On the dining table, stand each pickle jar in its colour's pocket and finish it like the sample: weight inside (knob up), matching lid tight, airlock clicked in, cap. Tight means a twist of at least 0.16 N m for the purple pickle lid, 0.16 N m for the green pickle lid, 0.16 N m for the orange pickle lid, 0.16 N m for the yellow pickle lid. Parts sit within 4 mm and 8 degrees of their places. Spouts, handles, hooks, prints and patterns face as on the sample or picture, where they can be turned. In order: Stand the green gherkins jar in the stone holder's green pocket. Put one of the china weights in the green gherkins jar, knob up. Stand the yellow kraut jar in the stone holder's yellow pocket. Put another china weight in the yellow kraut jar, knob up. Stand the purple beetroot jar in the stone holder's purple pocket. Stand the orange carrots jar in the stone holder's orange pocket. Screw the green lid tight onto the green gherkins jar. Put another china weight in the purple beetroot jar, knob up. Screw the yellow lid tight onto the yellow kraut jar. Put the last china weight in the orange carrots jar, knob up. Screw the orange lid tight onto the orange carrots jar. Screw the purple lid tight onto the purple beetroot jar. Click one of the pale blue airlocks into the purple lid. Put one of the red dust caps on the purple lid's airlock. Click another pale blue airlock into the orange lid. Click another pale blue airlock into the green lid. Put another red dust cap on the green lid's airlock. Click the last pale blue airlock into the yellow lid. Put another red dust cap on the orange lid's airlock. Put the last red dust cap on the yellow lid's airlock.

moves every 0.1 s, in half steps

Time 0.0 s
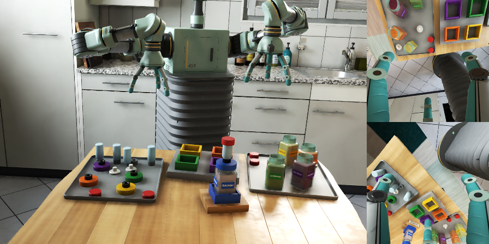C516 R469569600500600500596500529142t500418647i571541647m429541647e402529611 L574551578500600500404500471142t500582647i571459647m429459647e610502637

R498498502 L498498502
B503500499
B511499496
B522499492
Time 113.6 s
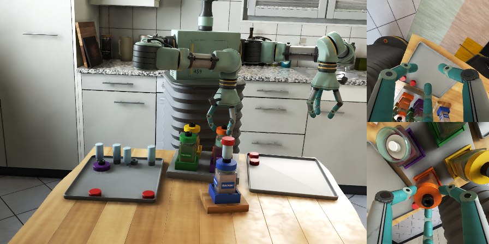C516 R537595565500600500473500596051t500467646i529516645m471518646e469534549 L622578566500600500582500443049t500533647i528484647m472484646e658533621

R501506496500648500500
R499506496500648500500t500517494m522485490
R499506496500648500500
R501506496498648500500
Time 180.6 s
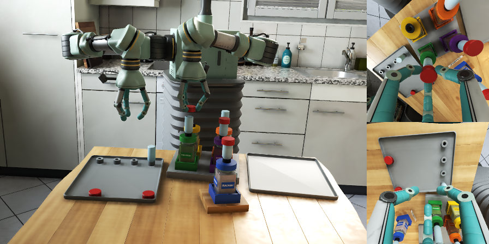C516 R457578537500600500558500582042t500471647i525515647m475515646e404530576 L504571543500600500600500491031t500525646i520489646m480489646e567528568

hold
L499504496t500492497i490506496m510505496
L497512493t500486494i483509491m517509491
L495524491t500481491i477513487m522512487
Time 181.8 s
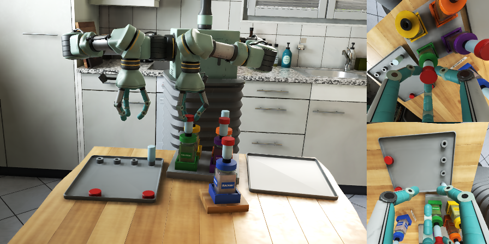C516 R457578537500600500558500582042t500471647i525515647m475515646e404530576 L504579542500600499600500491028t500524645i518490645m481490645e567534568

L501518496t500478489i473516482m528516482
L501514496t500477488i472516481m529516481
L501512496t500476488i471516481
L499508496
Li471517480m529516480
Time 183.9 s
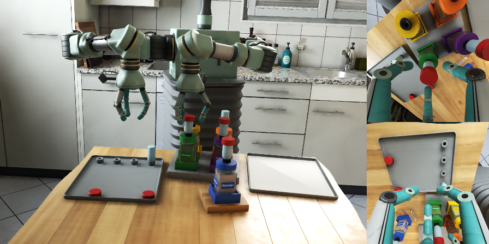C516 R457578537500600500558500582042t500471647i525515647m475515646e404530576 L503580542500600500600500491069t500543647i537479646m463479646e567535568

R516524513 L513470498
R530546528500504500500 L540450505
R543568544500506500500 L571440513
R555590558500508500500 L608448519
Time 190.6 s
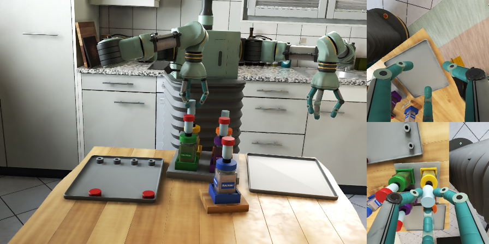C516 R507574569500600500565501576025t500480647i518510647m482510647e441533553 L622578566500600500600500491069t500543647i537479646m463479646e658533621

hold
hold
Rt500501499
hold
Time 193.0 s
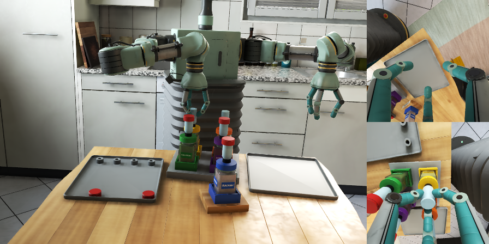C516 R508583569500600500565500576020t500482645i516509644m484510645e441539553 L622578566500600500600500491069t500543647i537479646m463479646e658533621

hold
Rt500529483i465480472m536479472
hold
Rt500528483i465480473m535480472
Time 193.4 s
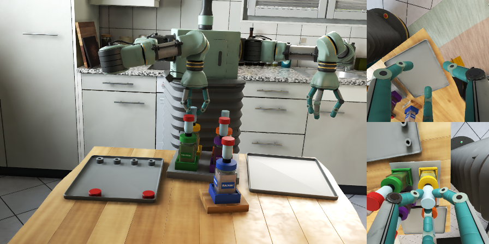C516 R508581569500600500565500576021t500482645i516509645m484510645e441538553 L622578566500600499600500491069t500543647i537479646m463479646e658533621

Rt500527484i466481474m534480474
Rt500526485i468482476m532481476
Rt500525486i469483477m531482477
R498498498t500524487i470483479m530483479
R498496498t500523488i471484480m529483480
Ri472484481m528484481
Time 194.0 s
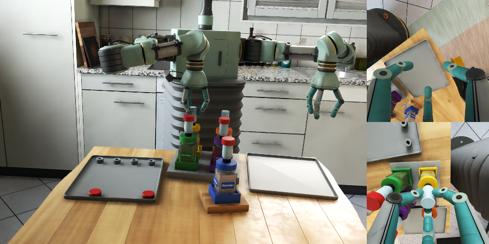C516 R508581569500600500565500576021t500482646i516509645m484510646e441538553 L622578566500600500600500491069t500543647i537479646m463479646e658533621

Rt500522488i472485481m527484481
Rt500521489i474486483m526485483
Rt500520490i475486484m525485484
Rt500519490m525486484
Ri476487485m524486485
R498506498t500510496i487493494m513493494
R498514498t500501500i499500500m501500500
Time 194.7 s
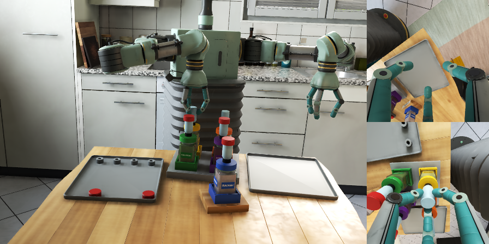C516 R508581569500600500565500576022t500481646i517509646m483510646e441538553 L622578566500600500600500491069t500543647i537479646m463479646e658533621

R498518498t500499500i501501500m499501500
Rt500498499i502501499m498501499
Rt500497499i503501499m498501499
Rt500491500i507504500m493504500
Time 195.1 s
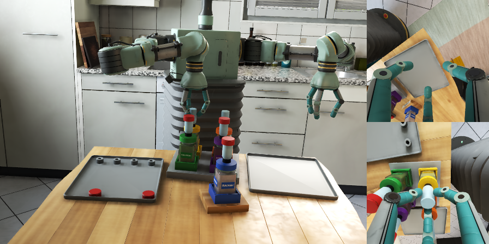C516 R508583569500600500565500576028t500478646i519511645m480511646e441539554 L622578566500600500600500491069t500543647i537479646m463479646e658533621

R501498496t500490501i508505501m491505501
R501484496m493504501
R501454496
R499420496
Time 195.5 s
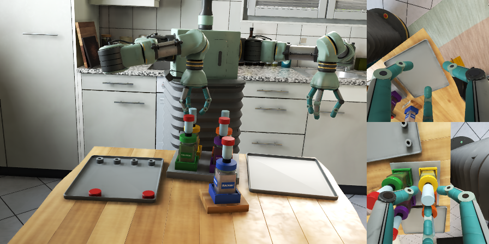C516 R508579569500600500565500576046t500469647i526515646m473516647e441537553 L622578566500600500600500491069t500543647i537479646m463479646e658533621

R481408478502494500500i501501500
R456420450502486500500
R427452420502478500500
R406484400500474500500
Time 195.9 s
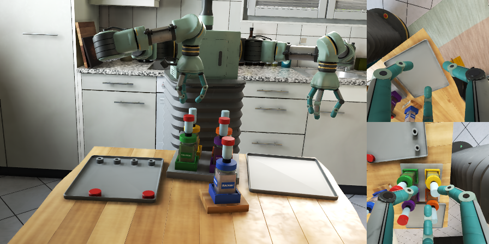C516 R502568563500600500560500580046t500469647i527516646m473516647e436528555 L622578566500600499600500491069t500543647i537479646m463479646e658533621

R396508388500472500500
R392522386500470500500
R396536386500470500500
R399554391500472500500
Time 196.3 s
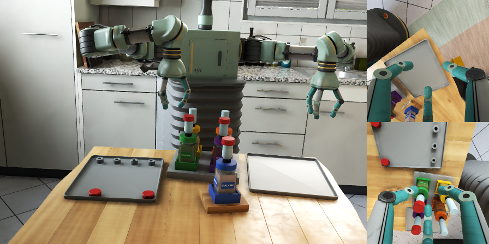C516 R487571547500600501547499588047t500469647i527516646m473516647e423525562 L621578566500600500600500491069t500543647i537479646m463479646e658533621

R403570395500472500500
R404582398498474502500
R406588400498474502500
R408590400498474502500
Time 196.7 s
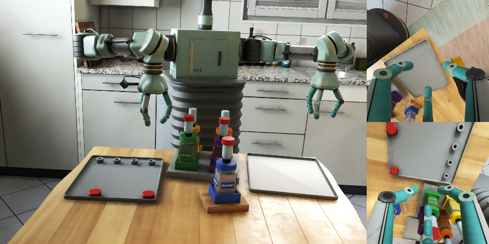C516 R473582532500600500535500594047t500469647i527516646m473516647e416529566 L621578566500600500600500491069t500543647i537479646m463479646e658533621

R408592402500474500500
R408592400500474500500
R408592402500474500500
R408592400498474502500
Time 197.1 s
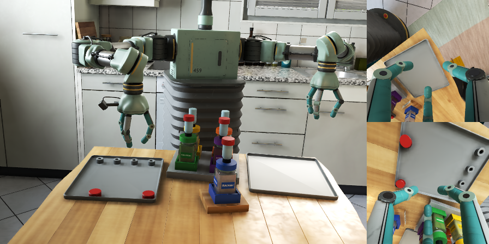C516 R460595518500600501522499597047t500469647i527516646m473516647e414535567 L621578566500600500600500491069t500543647i537479646m463479646e658533621

R408592400498474502500
R410592401498474502500
R410590401498474500500
R413588403500476500500
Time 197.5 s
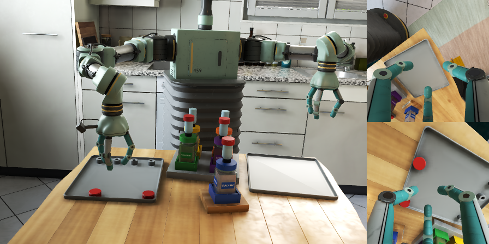C516 R448606506500600500511500599047t500469647i527516646m473516647e418540564 L621578566500600500600500491069t500543647i537479646m463479646e658533621

R422578413498478500500
R440564428498484502500
R456544448498488502500
hold
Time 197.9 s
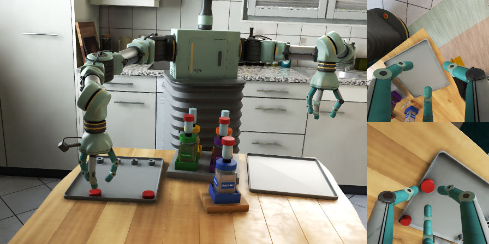C516 R438616495500600500501500600047t500469647i527516646m473516647e428546560 L621578566500600500600500491069t500543647i537479646m463479646e658533621

R487514479
hold
hold
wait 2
R499512494
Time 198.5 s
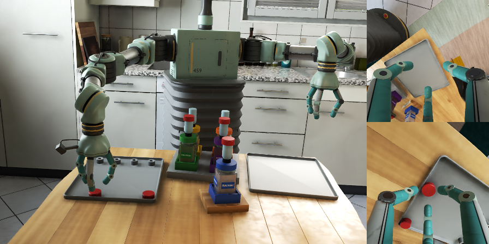C516 R437617494500600500500500600047t500469647i527516646m473516647e430547559 L621578566500600500600500491069t500543647i537479646m463479646e658533621

R499520494
R499534496
R498544498
R499540508
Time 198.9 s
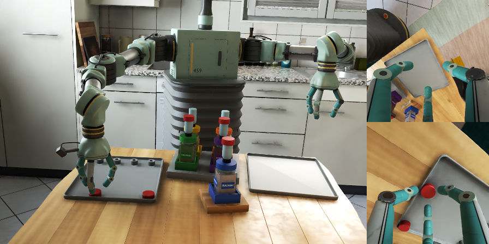C516 R437620494500600500500500600047t500469647i527516646m473516647e430549559 L621578566500600500600500491069t500543647i537479646m463479646e658533621

R499528518
R499514526
R500508533
R501504531
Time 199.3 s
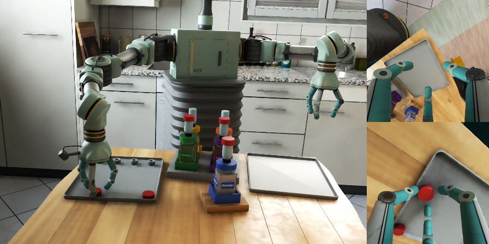C516 R437623498500600499500501600047t500469647i527516646m473516647e425550562 L621578566500600500600500491069t500543647i537479646m463479646e658533621

R500504524
R500506510
R500510498
R498514487
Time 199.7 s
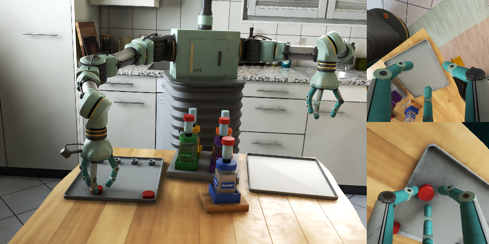C516 R437624502500600499500501600047t500469647i527516646m473516647e421549564 L621578566500600500600500491069t500543647i537479646m463479646e658533621

R499516484
R498514486
hold
hold
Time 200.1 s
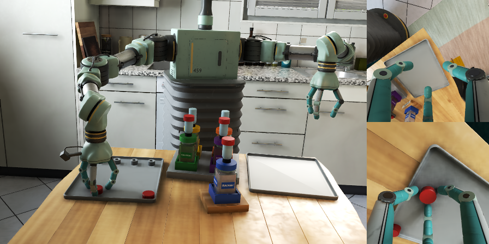C516 R437625500500600500500500600047t500469647i527516646m473516647e423550563 L621578566500600500600500491069t500543647i537479646m463479646e658533621

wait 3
R499506492
R499508492
hold
R499508494
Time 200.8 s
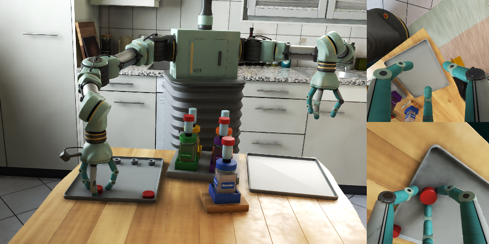C516 R437625500500600500500500600047t500469647i527516646m473516647e423551563 L621578566500600500600500491069t500543647i537479646m463479646e658533621

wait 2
Rt500505500i496498500m504497500
hold
Rt500505500i496498500m504497500
Rt500501500i499500500m501499500
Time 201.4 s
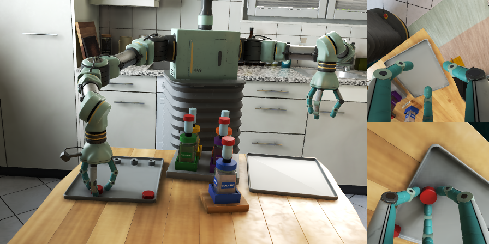C516 R437625500500600500500500600038t500474647i524514646m476514647e423551563 L621578566500600500600500491069t500543647i537479646m463479646e658533621

Rt500507498i492495497m508495497
Rt500514494i484490492m517490492
Rt500518492i479487489m522488489
Rt500514494i483490492m517491492
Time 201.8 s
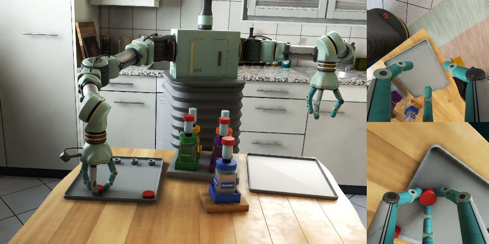C516 R437626500500600500500500600029t500478645i520512645m480511645e423551563 L621578566500600500600500491069t500543647i537479646m463479646e658533621

R501496494t500512495i485491493m515492493
R503482496t500511496i486492494m513492494
R515460505t500510496i487493494m512493494
R539434519i488493495m512493495
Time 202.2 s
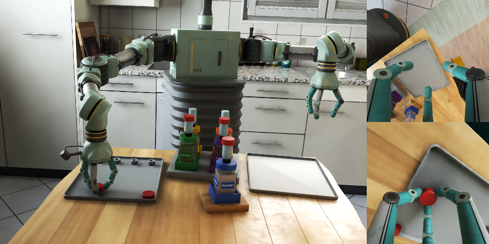C516 R437624501500600500500500600029t500477646i520511645m480511645e422550563 L621578566500600500600500491069t500543647i537479646m463479646e658533621

R565416536t500509496i489494495m511494495
R588406552t500508497i489494496m510494496
R601402562i490494496m509495496
R608402568i490495496
